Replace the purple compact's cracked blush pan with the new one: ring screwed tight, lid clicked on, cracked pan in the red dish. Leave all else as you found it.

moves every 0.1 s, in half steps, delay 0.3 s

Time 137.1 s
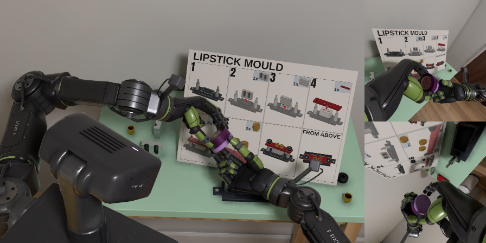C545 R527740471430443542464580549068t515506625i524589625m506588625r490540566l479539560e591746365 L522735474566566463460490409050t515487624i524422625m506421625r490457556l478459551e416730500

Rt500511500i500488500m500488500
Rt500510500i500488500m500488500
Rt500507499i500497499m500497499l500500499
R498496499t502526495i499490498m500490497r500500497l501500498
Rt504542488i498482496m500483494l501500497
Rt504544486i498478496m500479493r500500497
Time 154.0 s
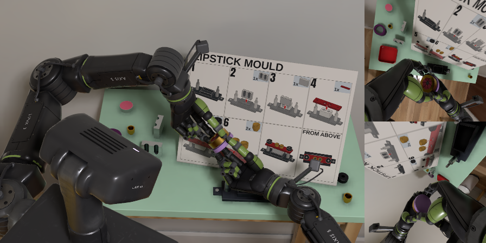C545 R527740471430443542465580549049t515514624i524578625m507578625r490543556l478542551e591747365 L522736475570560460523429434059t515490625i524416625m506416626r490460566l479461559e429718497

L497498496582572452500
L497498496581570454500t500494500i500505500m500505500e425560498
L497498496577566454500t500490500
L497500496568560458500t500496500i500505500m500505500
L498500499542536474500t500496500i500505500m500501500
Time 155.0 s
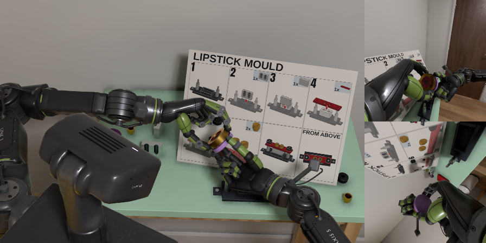C545 R527740471430443542465580549049t516514624i524579625m506578625r490543556l478542551e591747365 L522736473569560460430542442047t515483624i524421626m506421625r490460566l479461559e400738498

Rt502546484m500477492 L499500502418428548500t502474494r500500497l501500498e579434499
L496500503419428551500r500500497l500500498
L495502502419428551500r500500497l500500498
L495502502418428548500
L495502502418428548500i499512498r500499497l500499498
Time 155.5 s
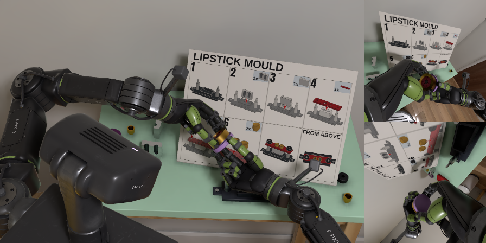C545 R527740471430443542464580549049t517514624i524579625m507578625r490543556l478542551e591747365 L522736474570559460473470409045t515482624i524423625m506423625r490460562l479461556e416727499

L495502502418430548500
L493502501418430548500t502474494i499511498m500511497l500499498
L493502501418428548500
L493502501418430548500t502476494i498510498r500499499l500499499
L494502499419430546500t502476495m500510497
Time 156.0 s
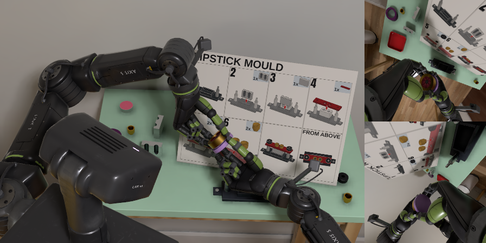C545 R527740471430443542464580549049t516514624i524579626m507578625r490543556l478542551e591746365 L522736474570559460554419475045t515483624i524424625m506423625r490460557l479460552e434719496

L494502499421432546500r500498499
L494500499430440541500t503473494i499511498m500511497
L496500500457464523500
L496500500485488508500
L496502498497498501500
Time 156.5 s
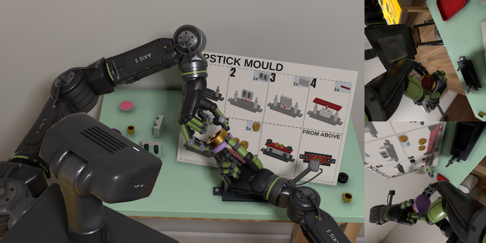C545 R527740471430443542464580549049t515514624i524578625m507578625r490543556l478542551e591746365 L521736474570560461567466566045t514483624i523424625m506423625r490458556l478458551e440725495

L496502498
Lt502480496i499508499m500508498
Lt501493499i500503499m500503499
Lt500501500i500499500m500499500
Lt500503500i500497500m500497500
Lt500504500i500494500m500495500
Lt501505500i500494500m500494500r500500503l500501501
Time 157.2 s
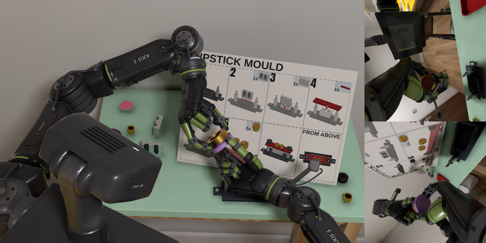C545 R527740470430443542464580549050t515514624i524578625m507578625r490543556l478542551e591746365 L521736474570560460561480576046t514484624i524424625m506423625r490458556l478458551e439728496

Lm500496500r500501504l501502505
Lt501501500r500502507l500501504
L497498501506504496500m501500500r499501504l500501503
L496496503532528480500r499500503l500500502
L498494504560556465500t500499500r500500502
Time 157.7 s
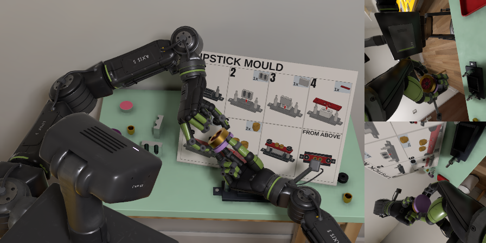C545 R527740471430443542465580549050t515514624i524578625m507578625r490543556l478542551e591746365 L521737474570560460561479576059t514491624i524417625m506417625r490458559l478460553e439728496

L499494502576568455500r500501503l500500502e502450492
L500496500581570454500r500500502e478444496
L497496501582570452500r500500502l500500502
L497496501582572452500r500500501l501500501
L497496501581572451500l501500501
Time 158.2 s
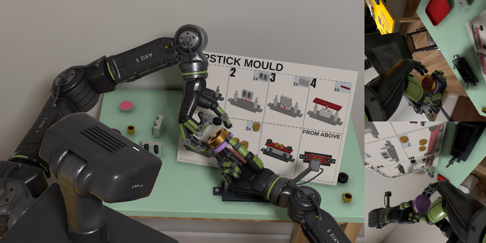C545 R527740471430443542464580549050t515514624i524578625m507578625r490543556l478542551e591746365 L521736475569560459572448546058t515490624i524417625m507417625r490459564l478460557e440722495

L498496499581572451500
L498496499582572452500
L499496497582570452500
L499496497581570451500
L497496496581570451500
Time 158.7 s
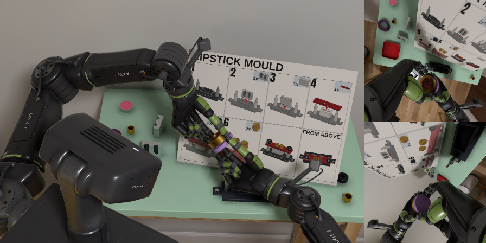C545 R527740471430443542465580549050t515514624i524578625m507578625r490543556l478542551e591746365 L522736475569559459529425441058t515490624i524417625m507417625r490460566l479460559e429717497

L497496496581570451500
L497498496581570451500t500495500i500505500m500505500
L497500496577568454500
L497500496568558458500t500495500i500505500m500505500
L497498501540534473500t500496500i500505500m500505500
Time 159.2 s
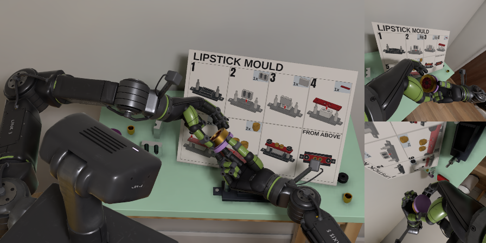C545 R527740471430443542465580549050t515514624i524578625m507578625r490543556l478542551e591746365 L522735474569560459460484410058t515490624i524417625m507417625r490460566l479460559e410730499

L499498502510508494500t500501500i500501500m500501500
L500498500471476517500t500491499i499504500m500504499r500500499
L501498498440448535500t501480497i499508499m499508498r500500497l500500498
Re501500498 L502498501424434545500t502473495i499512498m499512497e564456510
L501500503419428549500r500500497l501500497
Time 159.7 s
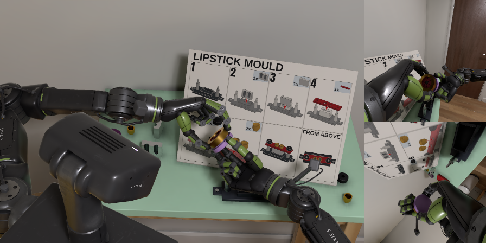C545 R527740471430443542465580549050t515514624i524578626m507578625r490543556l478542551e591746365 L522735474569560459429545446048t515486624i524423625m507422626r490460566l479460559e400738498

L499500502419426551500t503473494i499514497m500514496r500500497
L496500503417426550500r500500497l501499498
L496500503417428550500r500500497l500500498
L496500503419428551500m500512497r500500497l500500498e568454485
L495500502419428551500
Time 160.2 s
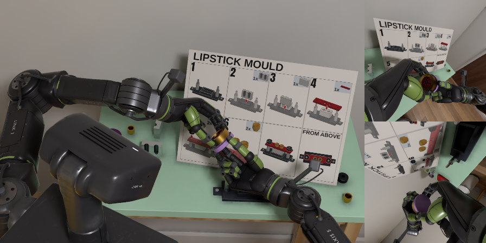C545 R527740471430443542464580549050t517514624i524579626m507578625r490543556l478542551e591746365 L522736474569559459472470409045t514484624i524424625m506424625r490460562l479460556e416728499

L495500502417428550500t504473494i498512498r500499497l500499498
L495500502416428552500
L493500501416428552500e537492489
L494500499419428551500t505474494r500499499l500499499
L494500499419428549500
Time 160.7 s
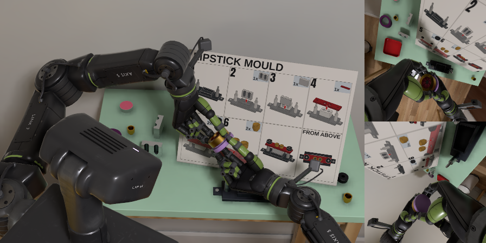C545 R527740471430443542464580549050t517514624i524579626m507578625r490543556l478542551e591747365 L522736475570559459546419463045t513484624i524425625m507424625r490460558l479460553e433719496

L494500499420432547500t504475495i498511498m499511497r500499499e504532504
L494498499429440543500r499499499
L489494504456464525500i499511498
L487492507482486509500t503476495r500499499
L491492504
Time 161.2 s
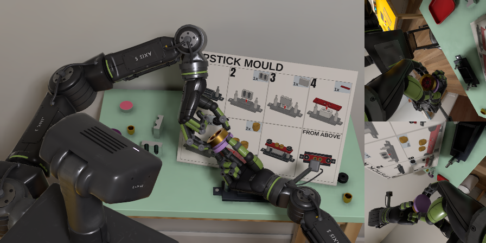C545 R527740471430443542464580549050t516514624i524579625m507578625r490543556l478542551e591746365 L522736474569560460571451551045t515484624i524425625m506424625r490458557l478458551e439722495

hold
Lt502475494i499512498
hold
L494496499503502499500
L484488505511508496500t501474495i498513498
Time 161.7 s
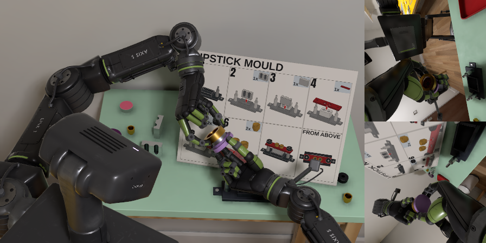C545 R527740471430443542465580549050t516514624i524578625m507578625r490543556l478542551e591746365 L520735475569560459562479575045t516484625i524424625m506424625r490457556l478458551e437724496

L474482512522516496500
L470486514539530493500t501475495m501511497
L471498513554546491500t500477495i499512498e501438485
L477510511561556490500e493418479
L478516509561560490500t500479496i499511498m500510498e489420477
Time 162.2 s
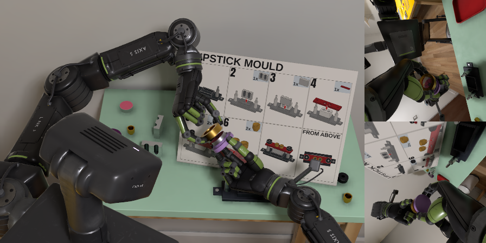C545 R527740471430443542464580549050t516514624i524578625m507578625r490543556l478542551e591746365 L517733477568562460567472569045t516484625i523424626m506424625r490457556l478458551e437722496

L481522506558562491500e487434478
L484528505557564493500m500510497e487458485
L485532504555566494500e490478493
L487534504551570496500e487490498
L487536503548572497500e487496500
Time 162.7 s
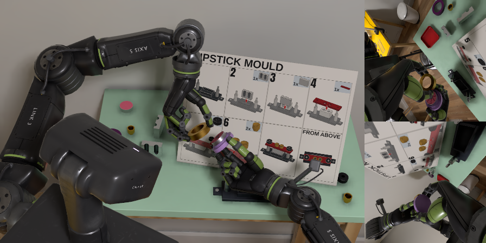C545 R527740471430443542464580549050t516514624i524578625m507578625r490543556l478542551e591746365 L511737480555577466582444505045t515484625i524424626m507423626r490457556l478458551e434703491

L491538500546574498500
L491540500542574501500
L491542500539576502500
L491546500535578502500
L491546500531578504500
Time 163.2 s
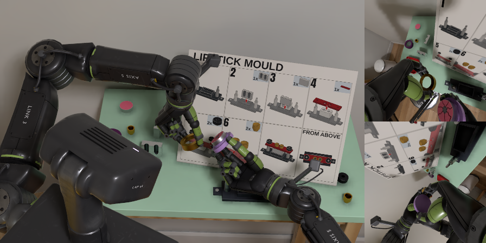C545 R527740471430443542464580549050t516514624i524578625m507578625r490543556l478542551e591747365 L508748481538589476557457431045t514484625i524424626m507423625r490457556l478458551e430701490

L492548498530580506500t502478495
L495550497528582507500
L495554497524582510500
L494556499521582513500t503476495i498512498m499512497
L494558499516582513500t503474494i498513497
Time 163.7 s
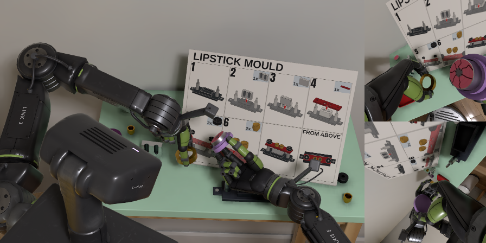C545 R527740471430443542465580549050t516514624i524578625m507578625r490543556l478542551e591747365 L506761482519597485492487401045t515484625i524424626m507423625r490457556l478458551e424706494

L495560497513578513500
L495554497510562512500
L496544498505542507500i499514498m500513497
L498534499503520504500t502473494
L498524499m500513496
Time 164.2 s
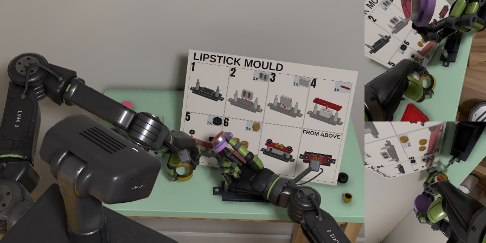C545 R527740471430443542465580549050t516514624i524578625m507578625r490543556l478542551e591747365 L504777482500600496426497433045t515483624i523424625m506424625r490457556l478458551e416716497

Rm498477493 L496514498500500500500t501474494
L496506498t501481496i499510498m500509497
L498502499t500493499i500503499m500503499
Lt500501500i500499500m500499500
Lt500503500i500496500m500497500
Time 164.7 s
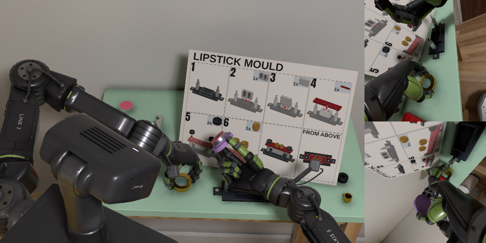C545 R527740471430443542465580549049t516514624i524578625m507578625r490543556l478542551e591747365 L504786482496600499414496448045t515484624i524424626m506424625r490457556l478458551e415721499

Lt500504500i500494500m500495500
Lt500507500i500489500m500491500r500502504l501502502
Lt500505500i500489500r500501503l500501503
Lt500502500i500491500m501494500r500502507l500502506
Lm501496500r500501504
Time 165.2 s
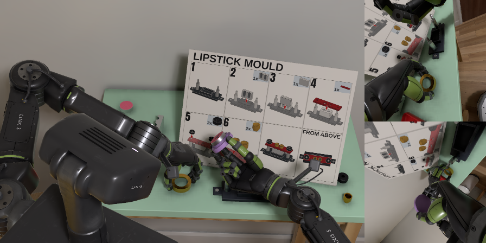C545 R527740471430443542465580549049t516514624i524579625m505578625r490543556l478542551e591747365 L504787482496600499414496448051t515488624i524422625m506421625r490457556l478458551e415721499

Ll500500503
L497500501r500500502l501500502
L497496501i500499500m500499500
L498492499r500500502
Li500502500m500502500r500500502l500500501
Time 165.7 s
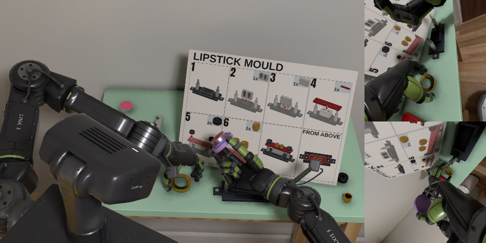C545 R527740471430443542465580549049t516514624i524579625m505578625r490543556l478542551e591747365 L504787482496600499414496448064t515492624i524412625m507413625r490460562l478461557e415721499

Li500503500
Li500503500m500502500
hold
Rt502546485m501477493 L497494501i500501500
L497470501497500496500
L499442502496498491500
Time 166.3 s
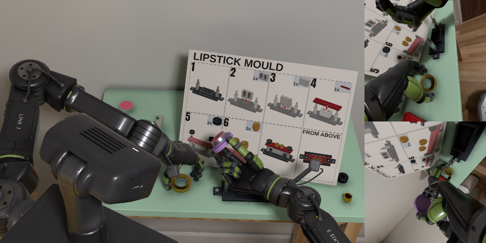C545 R527740471430443542465580549049t516514624i524579625m505578625r490543556l478542551e591747365 L504786482496600499415496448063t515492624i524414625m507414625r490460565l479461559e415721498

L497412501490494479500
L497390501483492467500t500495500i500506500m500505500e432476488
L499378502477490457500
L502376501472490453500t500495500i500505500m500505500
Rt506546485 L504378500470488449500i500501500m500501500
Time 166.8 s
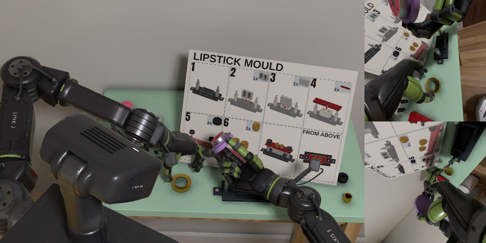C545 R527740471430443542464580549050t514514624i524578625m506579625r490543556l478542551e591747365 L504777482501600497415499447062t515492624i524415625m507414625r490460566l479461559e409718497

L511382496467488445500t501489499i500505500m499505499r500500499l500500499
L523398489465488445500t500496500i500502500m500502500r499500500l501500500e471518495
L536420482464488446500t501488498i499506499m500507499r500500498l500500498e494524504
L540466478472492462500t500505500i500498500m500499500r500500501l500500501e519530512
L541504476484498479500m500498501
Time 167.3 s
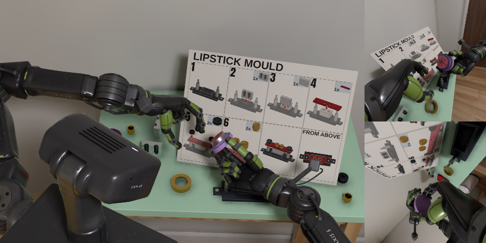C545 R527740471430443542465580549050t514514624i524578625m506578625r490543556l478542551e591746365 L507741481548584474427522436048t515484624i524422625m506421625r490460565l478461559e392718494

L526512484494500490500t499508501
hold
hold
hold
hold
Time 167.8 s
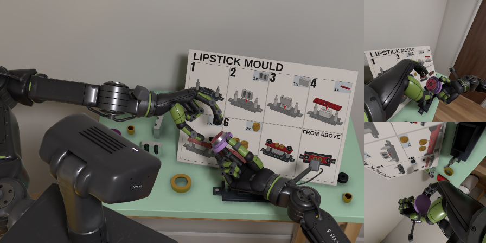C545 R527740471430443542464580549050t515514624i524578625m506578625r490543556l478542551e591746365 L518732476571559462438527427048t515484624i524422625m506422625r490460566l478461560e395724496

hold
L510508494
L520518487
L520516487
L513510491
